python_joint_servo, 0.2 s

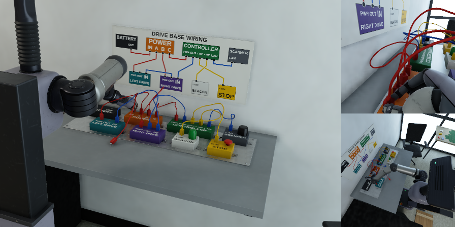R joints 101 0 38 66 68 72 5, 661 -79 73, 71 -1 -70, 0 -100 1, 3, tips 14 28 104, 13 49 105, 6 37 53, -8 36 47. Torso joints 775. Base. Camera -862 -756 735, 88 28 -38, 32 -94 5
arm.servo_j([1.756, -0.005, 0.669, 1.154, 1.180, 1.264, 0.081])
arm.gripper.move(0.003)
arm.move_thumb(0.014, 0.028, 0.104)
arm.move_index(0.013, 0.049, 0.105)
arm.move_middle(0.006, 0.037, 0.053)
arm.move_ring(-0.008, 0.036, 0.047)
torso.move(0.775)
base.move(0.000, 0.000, 0.000)

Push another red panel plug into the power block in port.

arm.servo_j([1.721, -0.023, 0.665, 1.113, 1.178, 1.254, 0.078])
arm.gripper.move(0.000)
arm.move_thumb(0.018, 0.057, 0.091)
arm.move_index(0.019, 0.021, 0.091)
arm.move_ring(-0.008, 0.037, 0.047)
